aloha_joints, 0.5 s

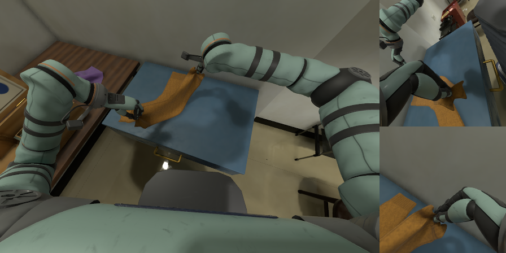R joints 82 37 -65 100 65 -94 129, 583 -1 908, 13 31 -94, 97 -24 5, 0, tips 13 33 106, 18 43 106, 3 40 107. L joints 22 49 3 139 120 -114 22, 352 204 908, 0 -1 -100, -33 94 -1, 0, tips 12 -31 105, 15 -37 103, 4 -42 106. Torso joints 192. Base. Head 4 55. Camera 160 6 1287, 41 4 -91, 6 -100 -1
[0.386, 0.854, 0.058, 2.421, 2.090, -1.991, 0.388, 0.00, 0.012, -0.031, 0.105, 0.015, -0.037, 0.103, 0.004, -0.042, 0.106, 1.428, 0.646, -1.138, 1.753, 1.142, -1.644, 2.254, 0.00, 0.013, 0.033, 0.106, 0.018, 0.043, 0.106, 0.003, 0.040, 0.107, 0.192, 0.000, 0.000, 0.000, 0.066, 0.959]

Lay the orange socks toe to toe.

[0.284, 0.786, 0.159, 2.225, 2.072, -2.039, 0.127, 0.00, 0.014, -0.052, 0.097, 0.017, -0.030, 0.100, 0.004, -0.034, 0.102, 1.422, 0.435, -1.173, 1.445, 0.968, -1.434, 2.139, 0.00, 0.015, 0.056, 0.098, 0.016, 0.028, 0.099, 0.004, 0.033, 0.103, 0.192, 0.000, 0.000, 0.000, 0.065, 0.959]
